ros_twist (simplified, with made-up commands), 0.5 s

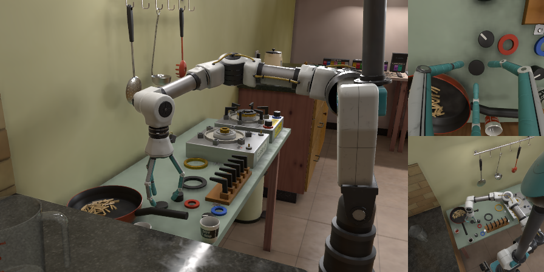R 579 97 819, 0 0 -100, -81 59 0, 64, tips 0 -39 199, 33 19 199, -33 19 199. Camera 142 1017 1357, 29 -90 -31, -95 -31 1

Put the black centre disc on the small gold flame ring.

twist: {linear: {x: -0.002, y: -0.004, z: -0.036}, angular: {x: 0.00, y: 0.00, z: 0.00}}
gripper: {position: 0.054}
thumb: {thumb_x: 0.000, thumb_y: 0.009, thumb_z: 0.000}
index: {index_x: -0.008, index_y: -0.006, index_z: 0.000}
middle: {middle_x: 0.007, middle_y: -0.004, middle_z: 0.000}
